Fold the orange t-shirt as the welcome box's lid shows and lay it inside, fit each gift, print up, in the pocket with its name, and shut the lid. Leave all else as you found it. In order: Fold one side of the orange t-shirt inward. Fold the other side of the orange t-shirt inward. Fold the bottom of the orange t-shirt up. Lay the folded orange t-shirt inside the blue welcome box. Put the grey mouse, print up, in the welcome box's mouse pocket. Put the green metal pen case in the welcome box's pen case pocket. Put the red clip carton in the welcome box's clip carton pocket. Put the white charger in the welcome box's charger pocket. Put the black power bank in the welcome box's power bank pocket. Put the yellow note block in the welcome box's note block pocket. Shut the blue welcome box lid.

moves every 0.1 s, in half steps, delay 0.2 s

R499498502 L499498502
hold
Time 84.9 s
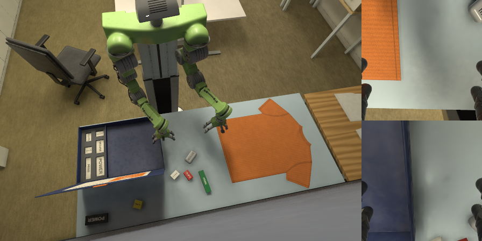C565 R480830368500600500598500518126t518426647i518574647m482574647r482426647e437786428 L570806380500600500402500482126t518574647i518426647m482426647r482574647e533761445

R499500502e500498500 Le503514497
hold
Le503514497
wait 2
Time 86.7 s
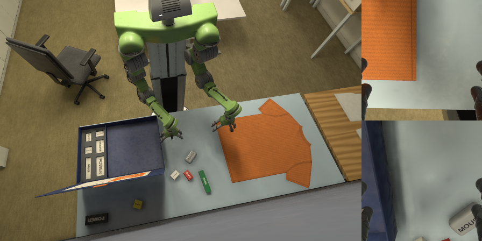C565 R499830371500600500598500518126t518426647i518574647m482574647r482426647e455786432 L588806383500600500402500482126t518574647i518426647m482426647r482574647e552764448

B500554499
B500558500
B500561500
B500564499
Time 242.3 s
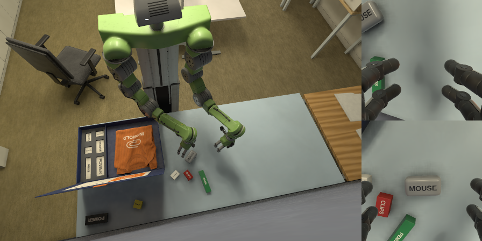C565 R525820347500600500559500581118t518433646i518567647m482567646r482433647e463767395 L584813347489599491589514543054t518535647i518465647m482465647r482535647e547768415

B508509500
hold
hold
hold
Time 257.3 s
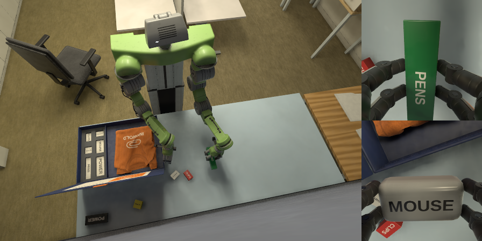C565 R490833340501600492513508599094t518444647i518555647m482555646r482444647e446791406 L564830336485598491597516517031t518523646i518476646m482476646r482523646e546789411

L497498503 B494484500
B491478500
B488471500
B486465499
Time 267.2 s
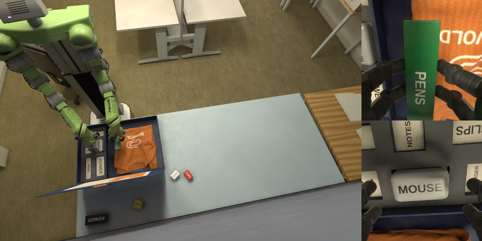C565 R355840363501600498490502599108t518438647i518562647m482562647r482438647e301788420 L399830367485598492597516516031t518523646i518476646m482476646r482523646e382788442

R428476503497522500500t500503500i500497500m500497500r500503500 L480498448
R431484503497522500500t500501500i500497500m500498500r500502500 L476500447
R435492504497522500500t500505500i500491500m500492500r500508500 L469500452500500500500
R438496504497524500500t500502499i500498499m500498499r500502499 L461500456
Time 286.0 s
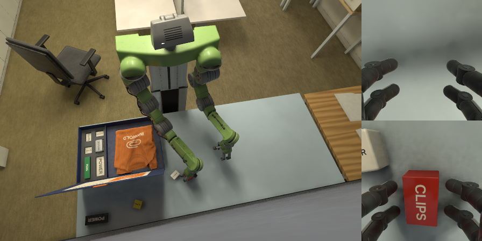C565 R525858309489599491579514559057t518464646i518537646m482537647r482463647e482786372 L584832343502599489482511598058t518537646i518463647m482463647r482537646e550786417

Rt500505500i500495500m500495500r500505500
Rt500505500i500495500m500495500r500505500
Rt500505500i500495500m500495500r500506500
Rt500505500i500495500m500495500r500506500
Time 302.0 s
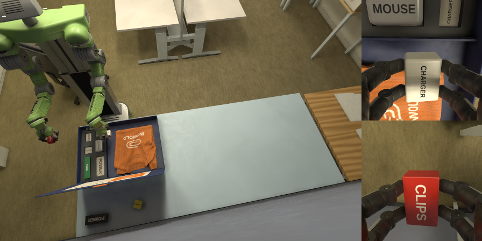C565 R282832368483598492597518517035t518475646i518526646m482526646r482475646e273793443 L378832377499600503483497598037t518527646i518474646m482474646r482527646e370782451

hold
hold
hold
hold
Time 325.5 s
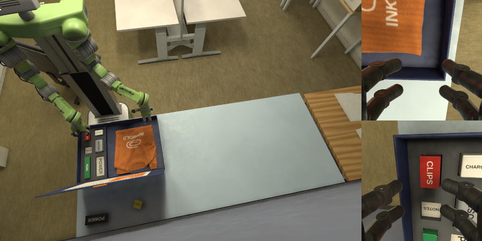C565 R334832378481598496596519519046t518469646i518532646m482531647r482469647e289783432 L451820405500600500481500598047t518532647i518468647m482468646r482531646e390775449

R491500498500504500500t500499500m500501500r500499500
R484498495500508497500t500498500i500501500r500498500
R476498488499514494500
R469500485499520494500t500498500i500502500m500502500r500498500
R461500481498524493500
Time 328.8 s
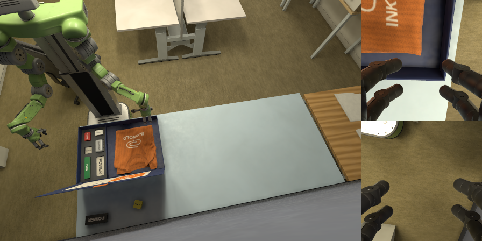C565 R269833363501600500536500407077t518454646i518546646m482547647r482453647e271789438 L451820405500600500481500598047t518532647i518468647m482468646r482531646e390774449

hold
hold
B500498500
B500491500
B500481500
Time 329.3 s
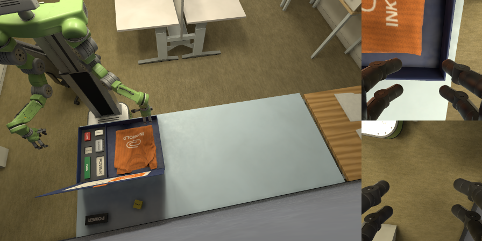C565 R269833363500600500536500407077t518454646i518546646m482547647r482453647e272789438 L451820405500600500481500598047t518532647i518468647m482468646r482531646e390774449

R493500502 B500471501
R489502501 B500462501
B500453500
B500446500
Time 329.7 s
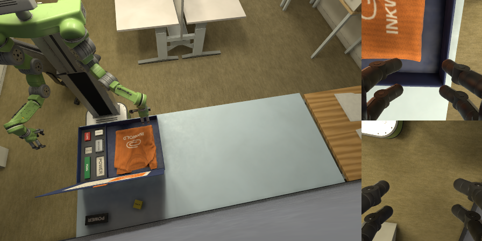C565 R261833362500600500536500407077t518454646i518546646m482547647r482453647e261789436 L443821404500600500481500598047t518532647i518468647m482468646r482531646e379774448

B500441501
B500437501
B500433501
B500432501
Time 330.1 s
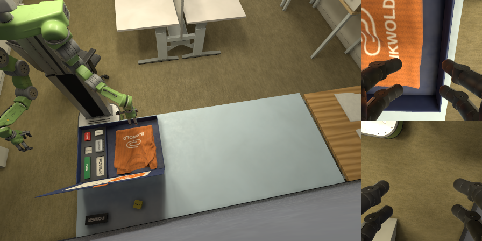C565 R241833358500600500536500407077t518454646i518546646m482547647r482453647e244789433 L423820400500600500481500598047t518532647i518468647m482468646r482531646e362774445

B500432501
B499435501
B499438501
B500443501
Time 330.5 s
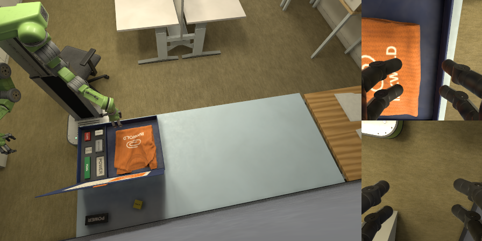C565 R214833353500600500537500407077t518454646i518546646m482547647r482453647e216789428 L395820396500600500481500598047t518532647i518468647m482468646r482531646e334774440

B500449500
B500457500
B500466500
B500475501
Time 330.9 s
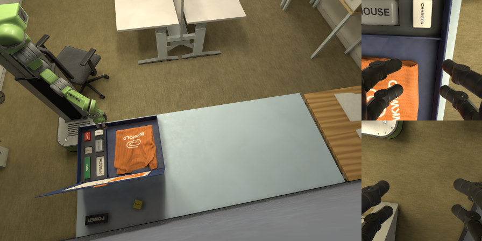C565 R190833349501600500537500407077t518454646i518546646m482547647r482453647e193789424 L371820392501600500480500598047t518532647i518468647m482468646r482531646e311774436

B500485501
B500493501
B502496504
B505493510
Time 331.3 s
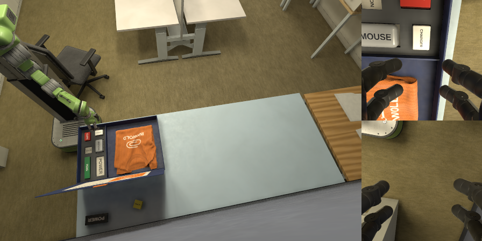C565 R178833347501600500537500407077t518454646i518546646m482547647r482453647e181789422 L360820390501600500480500598047t518532647i518468647m482468646r482531646e299774434

B508487518
B512481526
B515475533
B518471539
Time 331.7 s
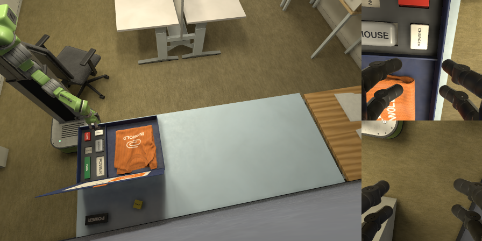C565 R181833343500600500540500408077t518454646i518546646m482547647r482453647e179789416 L361821393500600500477500597047t518532647i518468647m482468646r482531646e296774433

B521466545
B524462551
B527458557
B530455563
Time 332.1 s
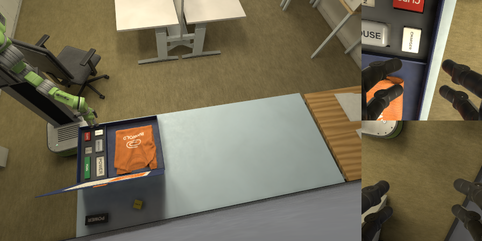C565 R183833327500600500551500414077t518454646i518546646m482547647r482453647e173789399 L356820398500600500465500594047t518532647i518468647m482468646r482531646e287774431

B532452568
B534449572
B537445576
B539442580
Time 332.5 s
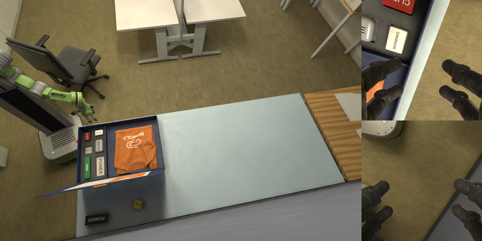C565 R192833305500600500566500425077t518454646i518546646m482547647r482453647e169789373 L349820407500600500449500586047t518532647i518468647m482468646r482531646e275774427

B540441582
B541440584
B543438586
B543438588
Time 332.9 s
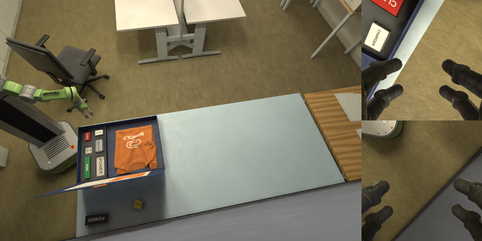C565 R206833283500600500580500439077t518454646i518546646m482547647r482453647e170789348 L339820414500600500432500574047t518532647i518468647m482468646r482531646e265774420

B543437589
B543437588
B543437588
B543439586
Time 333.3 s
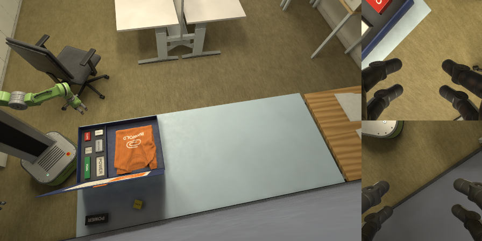C565 R230833261500600500592500461077t518454646i518546646m482547647r482453647e178789315 L326820421500600500416500554047t518532647i518468647m482468646r482531646e252774408

B542440585
B540441582
B538443580
B536446576
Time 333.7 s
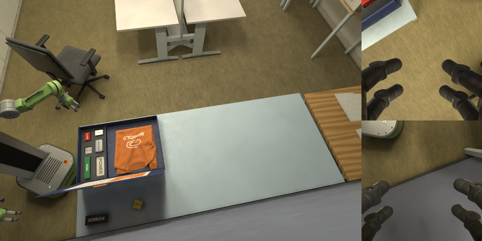C565 R262833243500600500599500489077t518454646i518546646m482547647r482453647e200789277 L310820424500600500404500529047t518532647i518468647m482468646r482531646e242774389

B535448572
B533451567
B530455563
B527459557
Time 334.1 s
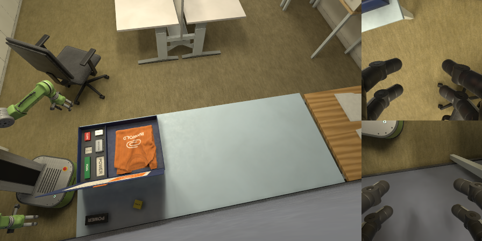C565 R290833236500600500599500510077t518454646i518546646m482547647r482453647e221789257 L297820423500600500400500507047t518532647i518468647m482468646r482531646e238774374

B524462552
B521466545
B517472539
B514477532
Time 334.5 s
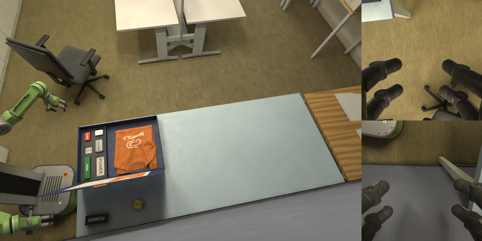C565 R311833235500600500596500526077t518454646i518546646m482547647r482453647e239789245 L288820420500600500400500491047t518532647i518468647m482468646r482531646e238774364

B511481526
B508486519
B505492511
hold
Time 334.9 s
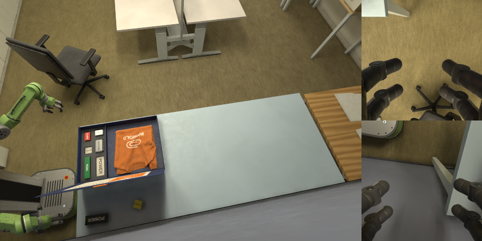C565 R322833236500600500594500535077t518454646i518546646m482547647r482453647e248789240 L283820419500600500402500482047t518532647i518468647m482468646r482531646e238774358

hold
hold
hold
hold
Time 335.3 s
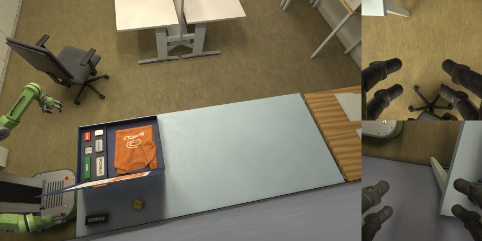C565 R324833237500600500593500536077t518454646i518546646m482547647r482453647e249789240 L282820419500600500402500481047t518532647i518468647m482468646r482531646e238774358

hold
R500502497 L500500497
R498510499e500512500 L498510499e500512500
R497526500e500528500 L497526500e500528500
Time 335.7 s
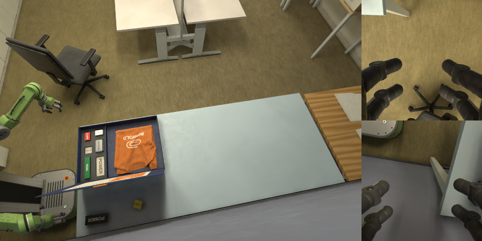C565 R324833237500600500593500536077t518454646i518546646m482547647r482453647e249789240 L282820419500600500402500481047t518532647i518468647m482468646r482531646e238774358

R497542500e500542500 L497540500e500542500
R498546499e500546500 L498544499e500546500
R498540499e503544500 L500540497e500544500
R498526499e502530501 L500526497e500530500
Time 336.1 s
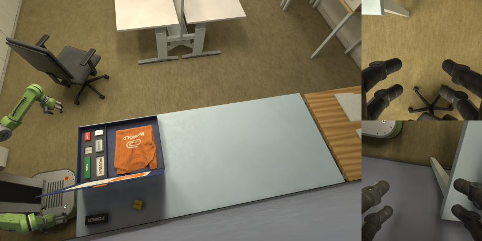C565 R324840237500600500593500536077t518454646i518546646m482547647r482453647e249796240 L282827419500600500402500481047t518532647i518468647m482468646r482531646e238782358

R498510499 L498510499
hold
hold
hold
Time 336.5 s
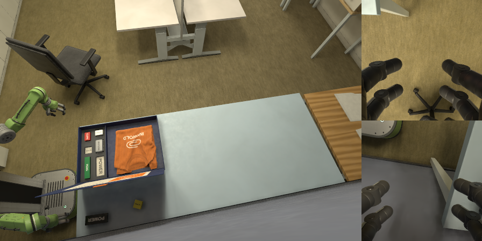C565 R324844237500600500593500536077t518454646i518546646m482547647r482453647e249800240 L282831419500600500402500481047t518532647i518468647m482468646r482531646e238786358

hold
R501500498500496500500
R504500498500492500500
R508498499501486498500
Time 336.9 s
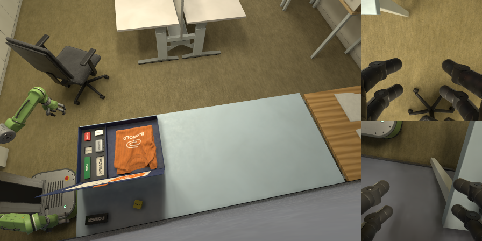C565 R324844237500600500593500537077t518454646i518546646m482547647r482453647e249800240 L282832419500600500402500481047t518532647i518468647m482468646r482531646e238786358

R511498499501480498500
R514498499501474498500
R516500500501472498500
R516500500501472498500
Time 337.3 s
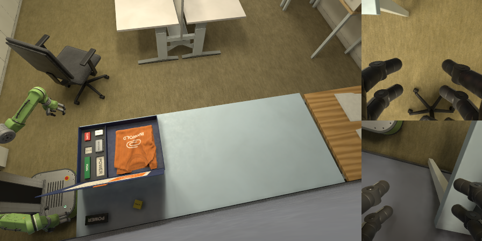C565 R326844237500600501587499549077t518454646i518546646m482547647r482453647e251799240 L282832419500600500402500481047t518532647i518468647m482468646r482531646e238786358

R516498500501472498500
R516498500503470500500
R516500500503470500500
R517500498501472498500
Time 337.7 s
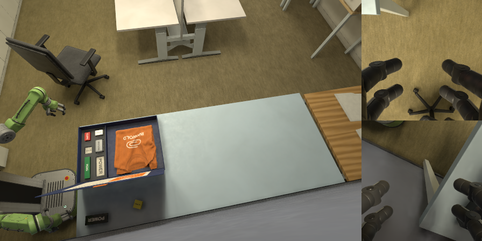C565 R330844237501600502575498566077t518454646i518546646m482547647r482453647e255799239 L282832419500600500402500481047t518532647i518468647m482468646r482531646e238786358

R517498498501472498500
R516498500501472498500
R516498500501472498500
R516498500501470498500
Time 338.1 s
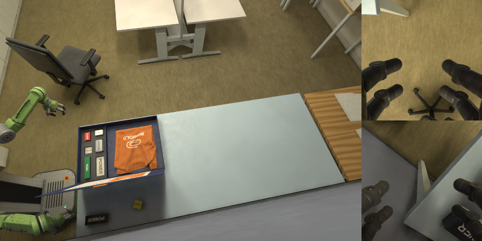C565 R334844237500600503560497580077t518454646i518546646m482547647r482453647e258798239 L282832419500600500402500481047t518532647i518468647m482468646r482531646e238786358

R517498498501470498500
R517498498501472498500
R516498500501472498500m500499500r500501500
R516498500501472498500
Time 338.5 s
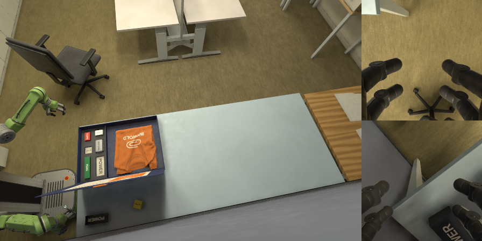C565 R338844237500600504541496591077t518454646i518546646m482547647r482453647e262796239 L282832419500600500402500481047t518532647i518468647m482468646r482531646e238786358

R516498500501472498500
R517500498501472498500
R517500498501470498500
R516498500501470498500
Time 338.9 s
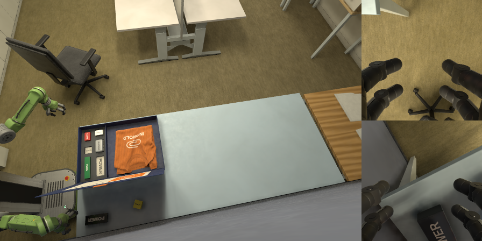C565 R341844237500600505522495598077t518454646i518546646m482546647r482454647e265795239 L282832419500600500402500481047t518532647i518468647m482468646r482531646e238786358

R516498500501472498500
R516498500501472498500
R516498500501472498500
R514498499501474498500
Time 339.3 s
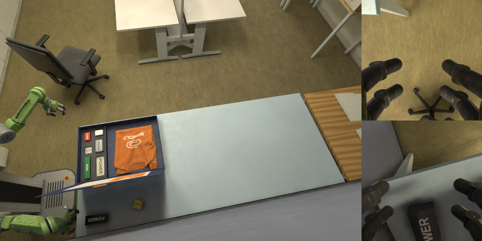C565 R345844237500600506500494600077t518454646i518546646m482546647r482454647e269794238 L282832419500600500402500481047t518532647i518468647m482468646r482531646e238786358

R514498499501478498500
R508500499500484500500
R506498499500488500500
hold
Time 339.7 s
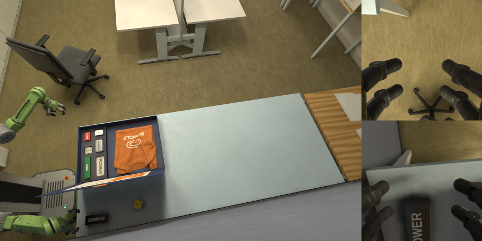C565 R348844237499600506484493599077t518454646i518546646m482546647r482454647e272792238 L282832419500600500402500481047t518532647i518468647m482468646r482531646e238786358

hold
hold
hold
R510500498t500501500i500499500
R523500498m500499500r500501500
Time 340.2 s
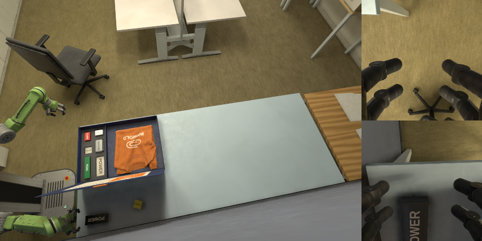C565 R348844237499600506482493598077t518454646i518546646m482546647r482454647e273792238 L282832419500600500402500481047t518532647i518468647m482468646r482531646e238786358

R537498496500502500500
R547500497500504500500
R555504498501506498500i500499500
R557506500
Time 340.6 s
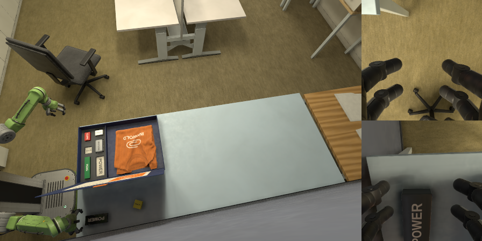C565 R355844237498600507483493598075t518454646i518546646m482546647r482455647e280790238 L282832419500600500402500481047t518532647i518468647m482468646r482531646e238786358

R556506501501504498500t500505500i500493500m500494500r500506500
R552510503501504498500t500502500i500498500m500498500r500502500
R549522506498504499500t500504500i500495500m500495500r500505500
R542536508t500500501i500501500m500501500r500499500
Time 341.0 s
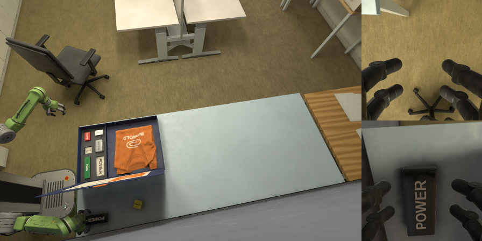C565 R366846237498600507486493599069t518457646i518542646m482543647r482457647e288786237 L282832419500600500402500481047t518532647i518468647m482468646r482531646e238786358

R529542505m500501500r500499500
R513542503t500499500m500501500r500499500
R504536501
R500526500
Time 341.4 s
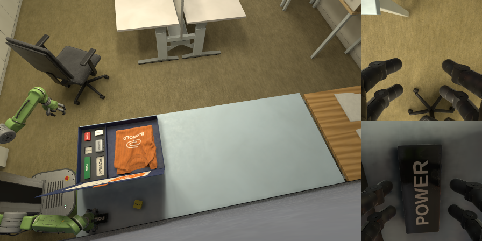C565 R374854239498600506487493599069t518457647i518542646m482543647r482458647e299782238 L282832419500600500402500481047t518532647i518468647m482468646r482531646e238786358

R498512499
R496504499501500498500
hold
hold
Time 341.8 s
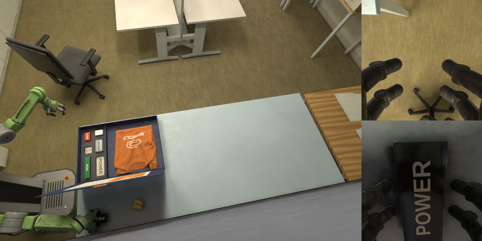C565 R374858239499600507487493599069t518457647i518543646m482543647r482458647e299782238 L282832419500600500402500481047t518532647i518468647m482468646r482531646e238786358

hold
Rt500503500i500497500m500497500r500503500
Rt500505500i500495500m500495500r500505500
Rt500505500i500495500m500495500
Rt500505500i500495500m500495500r500505500
Rt500505500i500495500m500495500r500505500
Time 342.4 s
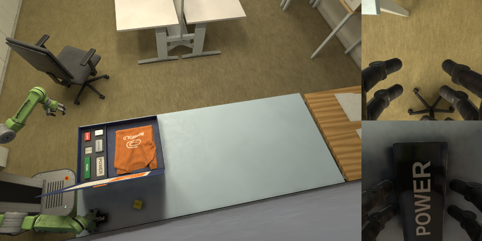C565 R374858239499600507487493599064t518460647i518540646m482540647r482460647e299782237 L282832419500600500402500481047t518532647i518468647m482468646r482531646e238786358

Rt500505500i500495500m500495500r500505500
Rt500505500i500495500m500495500r500505500
Rt500501500i500499500m500499500r500501500
Rt500507498i500490498m500490498r500510498
